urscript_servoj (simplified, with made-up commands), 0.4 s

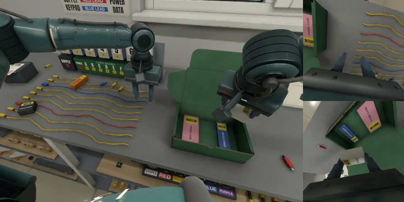R joints 122 33 -110 124 -97 86 -65, 430 -141 177, 46 -23 -86, 45 89 0, 61. L joints 105 35 -104 96 102 -84 59, 477 148 112, -1 0 -100, -1 100 0, 43. Torso joints 254. Base. Head 15 43. Camera 110 21 448, 71 19 -68, 26 -97 0
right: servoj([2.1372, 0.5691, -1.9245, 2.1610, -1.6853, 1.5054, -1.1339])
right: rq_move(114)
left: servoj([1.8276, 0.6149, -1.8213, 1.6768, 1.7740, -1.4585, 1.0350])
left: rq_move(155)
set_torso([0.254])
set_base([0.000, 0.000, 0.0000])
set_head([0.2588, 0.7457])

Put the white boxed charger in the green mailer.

right: servoj([2.0205, 0.4375, -1.9134, 2.0254, -1.8126, 1.3419, -1.3750])
right: rq_move(132)
